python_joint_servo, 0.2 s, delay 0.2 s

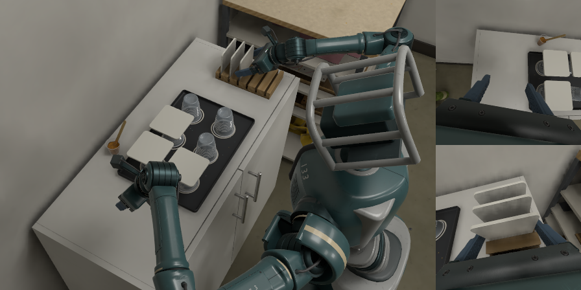R joints 82 91 -90 121 -128 43 46, 489 -408 861, 76 0 -65, 1 -100 1, 101. L joints 133 64 -114 119 -88 73 44, 469 261 991, 50 -9 -86, -17 -99 0, 76. Torso joints 264. Base. Camera 26 707 2002, 27 -54 -80, -88 -48 3
right.servo_j([1.424, 1.591, -1.572, 2.111, -2.241, 0.747, 0.806])
right.gripper.move(0.101)
left.servo_j([2.327, 1.124, -1.997, 2.071, -1.528, 1.267, 0.764])
left.gripper.move(0.076)
torso.move(0.264)
base.move(0.000, 0.000, 0.000)

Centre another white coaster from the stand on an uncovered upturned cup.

right.servo_j([1.464, 1.600, -1.512, 2.120, -2.140, 0.818, 0.736])
right.gripper.move(0.091)
